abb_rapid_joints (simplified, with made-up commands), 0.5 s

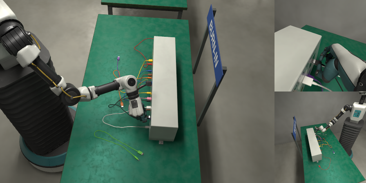R joints 12 32 68 -18 -87 133, 376 -633 108, 27 -36 -89, -67 -74 9, 5, tips 17 32 107, 19 58 110, 6 46 63, -10 44 55, -22 42 51. Torso joints 439. Base. Camera -131 -1110 1344, 39 42 -82, 77 -64 3
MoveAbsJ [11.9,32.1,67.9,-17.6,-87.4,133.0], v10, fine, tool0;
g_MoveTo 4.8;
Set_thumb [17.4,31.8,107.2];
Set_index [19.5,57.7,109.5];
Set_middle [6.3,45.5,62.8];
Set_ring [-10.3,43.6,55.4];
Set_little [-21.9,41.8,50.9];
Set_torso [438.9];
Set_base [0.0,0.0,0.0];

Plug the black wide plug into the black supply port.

MoveAbsJ [0.9,36.7,79.4,-8.4,-93.0,137.4], v150, fine, tool0;
g_MoveTo 0.0;
Set_thumb [17.1,35.9,103.6];
Set_index [20.4,48.6,104.6];
Set_middle [6.3,45.5,62.9];
Set_ring [-9.9,43.3,55.6];
Set_little [-21.4,41.8,51.2];
